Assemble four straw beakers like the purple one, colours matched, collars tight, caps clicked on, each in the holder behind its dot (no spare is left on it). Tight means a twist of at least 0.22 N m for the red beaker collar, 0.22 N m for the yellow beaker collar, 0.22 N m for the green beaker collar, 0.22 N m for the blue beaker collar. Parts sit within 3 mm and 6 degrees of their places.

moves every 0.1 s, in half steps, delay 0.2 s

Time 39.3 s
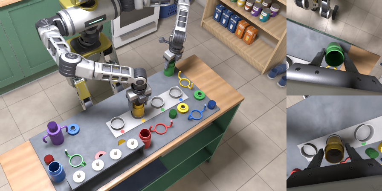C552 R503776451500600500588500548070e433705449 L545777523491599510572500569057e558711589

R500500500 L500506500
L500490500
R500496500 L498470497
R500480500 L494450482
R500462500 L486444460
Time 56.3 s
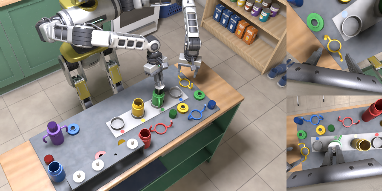C552 R529753467524594475427500431012e447683468 L567775505501600500402501519075e558700573

R500510500 L500510500
R500524497 L500522500
R500538497 L500540500
R500544500501498502500 L500556500
R500538500 L502558499
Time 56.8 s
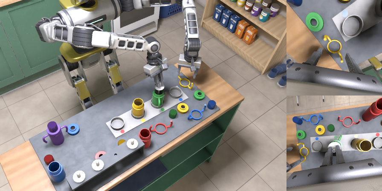C552 R529755467524594475427500431012e447685468 L567778505501600500402501519075e558701573

R500526500 L502552499
R500514500 L499536498498500501500
L500518500
L500506500
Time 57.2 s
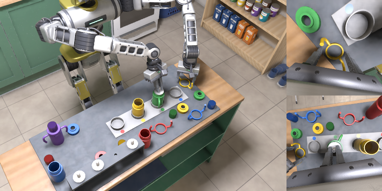C552 R529763467523594476428500430012e449689467 L567790504500600500402500519075e558706570

R500502500500500500513 L500502500500500500460
L500500500500500500460
L500500500500500500460
L500498500500500500490
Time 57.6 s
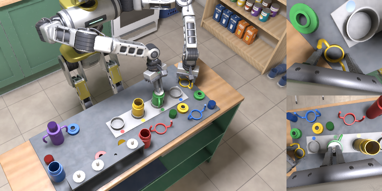C552 R529764467523594476428500431020e449689467 L567792504500600500402500519069e558707570

L500498500500500500490
L500500500500500500490
R500496500
R500480500
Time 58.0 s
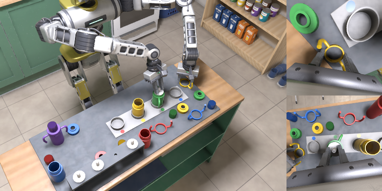C552 R529764467523594476428500430025e449689467 L567792504500600500402500519057e558707570

R500464500 L500496500
R499456498502498499500 L500480500
R499456498503494498500 L499458498e499480508
R496466495508480491500 L490424490495496507500e498470517
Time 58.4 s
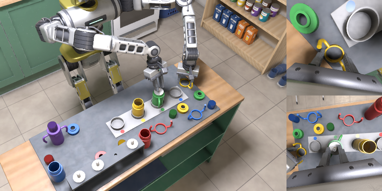C552 R529759467524594476428500430025e448687467 L567791505500600500402500519057e558707570

R495472494513464484500e448494454 L478392479489490519500e497464522
R490470490516450475500 L460370463482482532500
R490464490515440468500 L445364447475474545500
R489460489513438462500 L436382438472472555500
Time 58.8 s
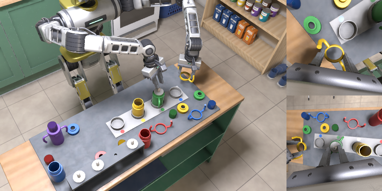C552 R528751466535593489444511418025e441684462 L564772501491599493401492514057e558701574

R489460489511442459540 L434408435474470561500
R490458487507444454540 L434430435477472564500
R489458486503446449536 L434438435478474566500
R486456486499452444500 L435440437481476566500e503524488
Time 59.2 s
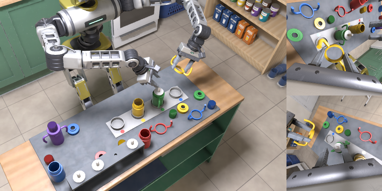C552 R525742464559578519492529405055e423693446 L550748488456584468412453498057e558700576

R484454487497456438500 L438440437484480566500e500522484
R484454487495462435500 L439438439485484568500
R485454484494466434500 L442438439486486570500
R485454484491472433500 L445440444488490568500
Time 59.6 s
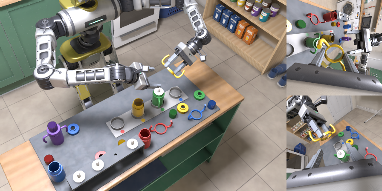C552 R522732461576548543538522410076e410712439 L536734473429549449446416496057e558705572

R483456485491478433500 L452446452490494561500
R486462488494486444500 L467460468493496543500
R491472492495492458500 L482478481496498524500
R495486497497496477500 L492490493497500510500
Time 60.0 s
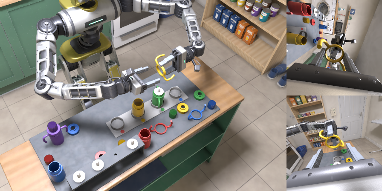C552 R518722457582511557558493419076e405732441 L525722462419507442491400501057e558714566

hold
hold
L500500500500500500500
hold
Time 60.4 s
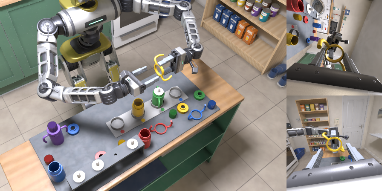C552 R517720456581500559558483420076e406739443 L523720460419500441498400503057e558716564

hold
R508500507
R518502514
R526502517
R529500521
R526500520
